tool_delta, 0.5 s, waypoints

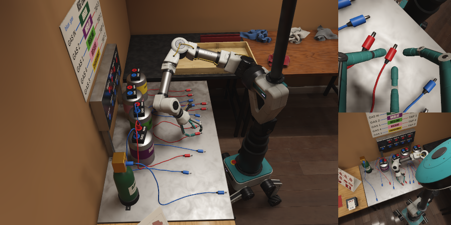R 136 1135 985, 51 85 14, 25 0 -97, 37, tips 0 -25 199, 22 13 199, -22 12 199. Base. Camera 1181, -2 70 71, 100 2 0

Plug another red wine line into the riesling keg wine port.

R493501510498500503492t500503499i496497499m505497499 B500500500
